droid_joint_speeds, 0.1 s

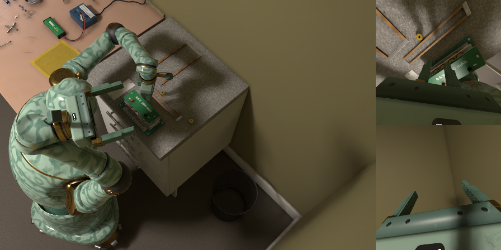R joints 169 11 -18 71 101 -165 -88, 349 -234 745, 99 3 10, 3 -100 -2, 110. L joints 109 45 -69 121 -132 138 1, 470 180 92, 0 0 -100, -42 -91 1, 32. Torso joints 126. Base. Camera 349 -674 1508, 15 42 -89, 96 -26 4

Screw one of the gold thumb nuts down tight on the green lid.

[0.01, -0.01, 0.01, -0.02, -0.02, 0.00, -0.01, 0.00, 0.00, 0.12, -0.05, -0.33, -0.17, -0.01, 1.03, 0.71, -0.002, 0.000, 0.000, 0.00]
